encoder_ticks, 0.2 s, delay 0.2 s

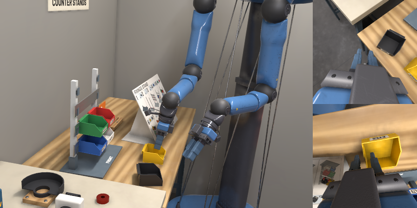R joints -35 9 76 -10 -84 -101, 443 -12 50, 12 -12 -98, 69 73 -1, 32. L joints 8 -12 105 0 -50 -13, 506 274 140, 67 9 -73, -3 -99 -15, 21. Torso joints 781. Base. Camera 1274 1125 695, -55 -78 -30, -83 55 8
1655,2151,2917,1934,1096,896,32,2137,1908,3248,2049,1475,1901,21,781,0,0,2048

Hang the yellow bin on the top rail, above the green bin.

1659,2160,2865,1935,1138,899,22,2137,1908,3248,2049,1476,1901,21,781,0,0,2048
